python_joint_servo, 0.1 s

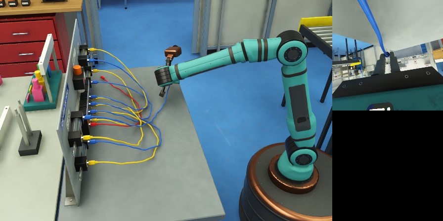R joints 0 13 100 -56 80 111, 756 -182 905, -5 -82 -57, 100 -6 0, 14. Camera 617 1256 1803, 9 -79 -61, -99 -11 0
arm.servo_j([-0.001, 0.230, 1.740, -0.983, 1.390, 1.939])
arm.gripper.move(0.014)

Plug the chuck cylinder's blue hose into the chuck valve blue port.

arm.servo_j([-0.020, 0.168, 1.753, -1.013, 1.290, 1.811])
arm.gripper.move(0.000)
